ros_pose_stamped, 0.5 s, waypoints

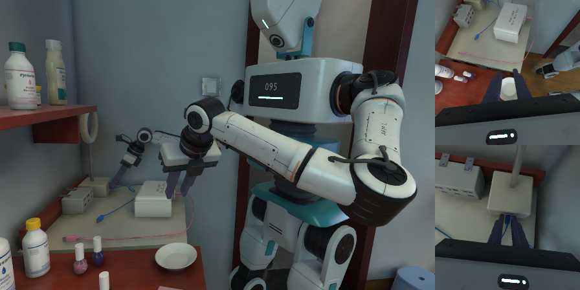R 494 -565 40, 48 -20 -85, -39 -92 0, 19. L 430 -25 190, -2 -58 -82, -100 3 0, 30. Base. Camera 673 535 436, -54 -82 -19, -84 54 5
right_pose: {position: {x: 0.4938, y: -0.5646, z: 0.0398}, orientation: {x: 0.943, y: -0.194, z: 0.265, w: 0.053}}
right_gripper: {position: 0.0194}
left_pose: {position: {x: 0.4295, y: -0.0255, z: 0.1896}, orientation: {x: 0.663, y: -0.685, z: 0.209, w: 0.218}}
left_gripper: {position: 0.0300}
base: {forward: 0.0000, left: 0.0000, turn_left: 0.000}

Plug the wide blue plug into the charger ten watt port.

right_pose: {position: {x: 0.4935, y: -0.5448, z: 0.0648}, orientation: {x: 0.943, y: -0.195, z: 0.266, w: 0.055}}
right_gripper: {position: 0.0192}
left_pose: {position: {x: 0.4299, y: -0.0247, z: 0.1892}, orientation: {x: 0.663, y: -0.685, z: 0.209, w: 0.218}}
base: {forward: 0.0000, left: -0.0001, turn_left: 0.000}
